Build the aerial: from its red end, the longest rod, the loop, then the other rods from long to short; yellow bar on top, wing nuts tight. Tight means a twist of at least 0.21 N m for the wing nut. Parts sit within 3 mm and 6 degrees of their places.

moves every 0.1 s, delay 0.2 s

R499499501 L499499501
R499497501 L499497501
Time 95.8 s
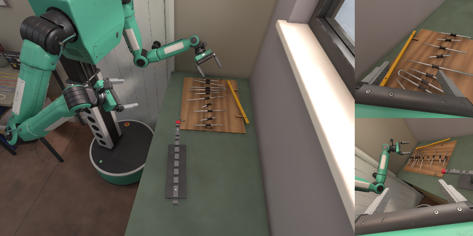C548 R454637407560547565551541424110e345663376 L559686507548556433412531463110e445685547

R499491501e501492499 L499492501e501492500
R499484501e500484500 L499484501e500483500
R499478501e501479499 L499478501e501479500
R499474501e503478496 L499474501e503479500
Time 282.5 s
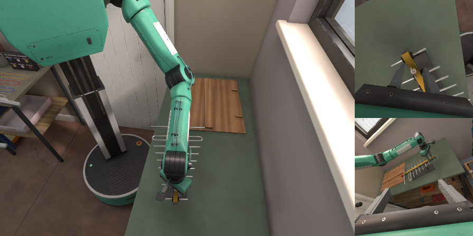C548 R387609343587547514492541409110e281635387 L502694326500600500424500564041e506628419

hold
hold
hold
L500499501500504500500
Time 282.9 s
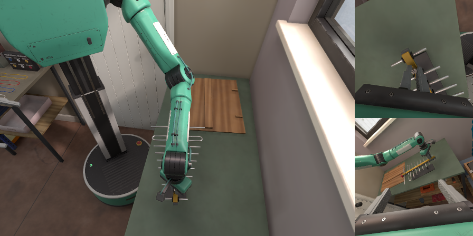C548 R387609343587547514492541409110e281635387 L502694326500600500424500565012e506628419

L500499501500523500500
L500500501500543500500
L500500501500551500500
L501500501500553500500e511488496
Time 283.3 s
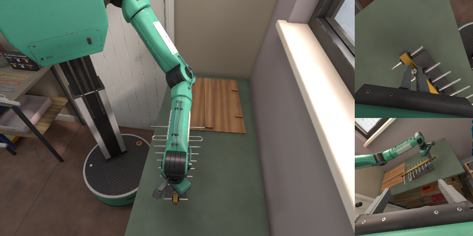C548 R387609343587547514492541409110e281635387 L502694326500600500441500581011e507627419

L501500501500553500500
L501500501500553499500
L501500501500554499500
L501500501500554500500e508487495
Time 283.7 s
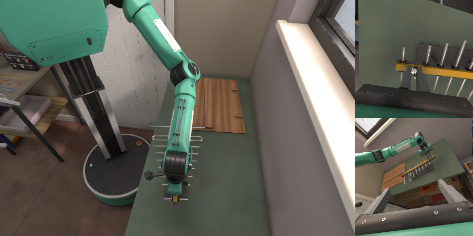C548 R387609343587547514492541409110e281636387 L502694326500600500518500598011e511622418

L501500501500553500500
L500500501500553499500
L500500501499554499500
L500500501500554500500
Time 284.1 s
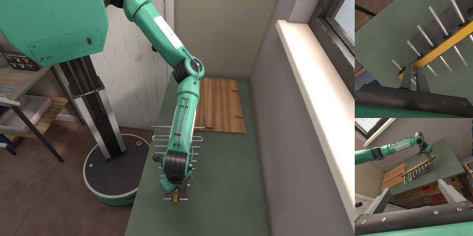C548 R387609343587547514492541409110e281636387 L502694326500600500584500554011e515617416

L500500501500554500500e505489494
L500500501500553500500
L500500501500553500500
L500500501500554500500
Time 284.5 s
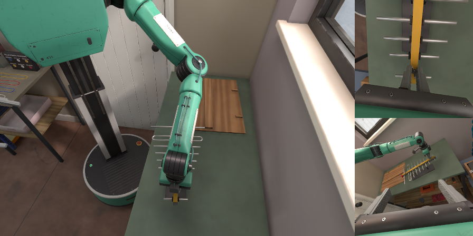C548 R387609343587547514492541409110e281636387 L502694326500600500597500475011e517613415

L500500501499554500500e503490495
L500500501499554500500
L500500501500553499500
L500500501500553499500
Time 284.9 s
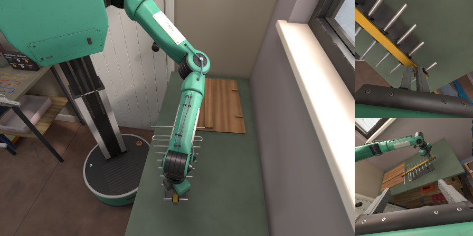C548 R387609343587547514492541409110e281635387 L502694326500600500548500412011e519609413

L499500501500554500500
L500500501500554500500
L500500501500554500500e502491495
L500500502500553500500
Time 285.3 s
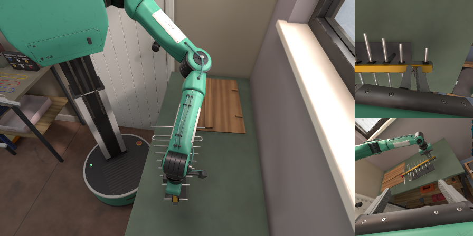C548 R387609343587547514492541409110e281635387 L502694326500600500469500405011e520606412

L500500502500553500500
L500500502500554500500
L500500502499554500500
L500500502499550500500e501493496
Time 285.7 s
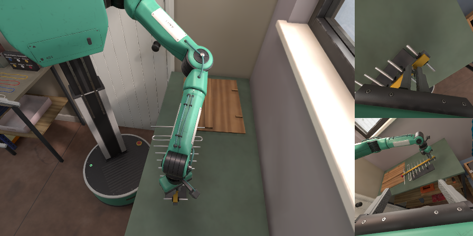C548 R387609342587547514492541409110e281636387 L502694326500600500410500457011e521603410

L500499502500531500500
L500499502500511500530
hold
hold
